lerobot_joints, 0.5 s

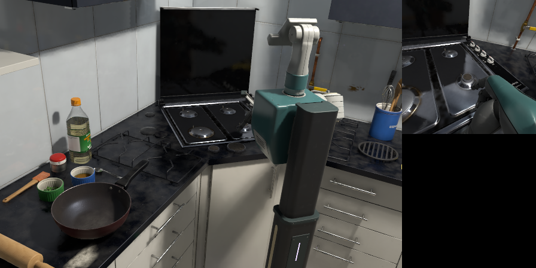R joints 65 38 -84 133 -158 104 -41, 470 -33 988, 35 36 -86, 72 -70 0, 72, tips 15 -12 123, 15 106 124, 6 44 74, -10 40 66, -22 40 59. Torso joints 737. Base. Camera -1022 697 1751, 85 -29 -45, -30 -95 6
{"j1.pos": 64.8, "j2.pos": 37.7, "j3.pos": -83.8, "j4.pos": 133.4, "j5.pos": -157.7, "j6.pos": 104.5, "j7.pos": -41.2, "grip.pos": 75, "thumb_x.pos": 15.0, "thumb_y.pos": -12.3, "thumb_z.pos": 122.8, "index_x.pos": 15.2, "index_y.pos": 105.5, "index_z.pos": 123.5, "middle_x.pos": 6.4, "middle_y.pos": 43.7, "middle_z.pos": 74.0, "ring_x.pos": -9.9, "ring_y.pos": 40.1, "ring_z.pos": 65.9, "little_x.pos": -21.6, "little_y.pos": 39.5, "little_z.pos": 59.3, "t1.pos": 737.0, "forward.pos": 0.0, "left.pos": 0.0, "turn_left.pos": 0.0}

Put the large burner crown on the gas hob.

{"j1.pos": 74.0, "j2.pos": 22.3, "j3.pos": -105.4, "j4.pos": 134.6, "j5.pos": -151.8, "j6.pos": 115.0, "j7.pos": -11.8, "grip.pos": 75, "thumb_x.pos": 15.1, "thumb_y.pos": -12.1, "thumb_z.pos": 122.7, "index_x.pos": 15.3, "index_y.pos": 105.6, "index_z.pos": 123.5, "middle_x.pos": 6.4, "middle_y.pos": 43.5, "middle_z.pos": 73.6, "ring_x.pos": -10.0, "ring_y.pos": 40.1, "ring_z.pos": 65.7, "little_x.pos": -21.5, "little_y.pos": 39.5, "little_z.pos": 59.3, "t1.pos": 738.0, "forward.pos": 0.0, "left.pos": 0.0, "turn_left.pos": 0.0}
